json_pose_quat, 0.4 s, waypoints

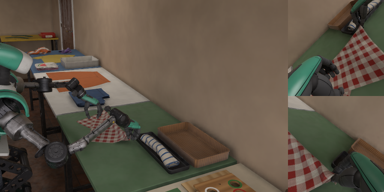R 658 -262 44, 5 23 -97, 94 31 12, 0, tips 14 42 125, 20 54 126, 4 51 126, -12 47 122, -28 49 109. L 541 -12 79, 2 -6 -100, -94 33 -4, 34, tips 15 -22 124, 21 -71 125, 4 -71 126, -13 -72 122, -27 -74 109. Base. Camera 68 -1526 768, 44 83 -33, 89 -46 3
{"right": {"position": [0.658, -0.262, 0.044], "rotation": [0.047, -0.579, -0.807, -0.107], "gripper": 0.000, "thumb": [0.014, 0.042, 0.125], "index": [0.020, 0.054, 0.126], "middle": [0.004, 0.051, 0.126], "ring": [-0.012, 0.047, 0.122], "little": [-0.028, 0.049, 0.109]}, "left": {"position": [0.541, -0.012, 0.079], "rotation": [0.009, 0.578, -0.816, 0.032], "gripper": 0.034, "thumb": [0.015, -0.022, 0.124], "index": [0.021, -0.071, 0.125], "middle": [0.004, -0.071, 0.126], "ring": [-0.013, -0.072, 0.122], "little": [-0.027, -0.074, 0.109]}, "base": [0.000, 0.000, 0.000]}

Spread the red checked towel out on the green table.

{"right": {"thumb": [0.019, 0.073, 0.112], "index": [0.020, 0.033, 0.118], "middle": [0.005, 0.042, 0.121], "ring": [-0.012, 0.048, 0.122], "little": [-0.028, 0.050, 0.109]}, "left": {"position": [0.494, -0.101, 0.067], "rotation": [0.005, 0.531, -0.848, 0.004], "little": [-0.028, -0.074, 0.109]}}
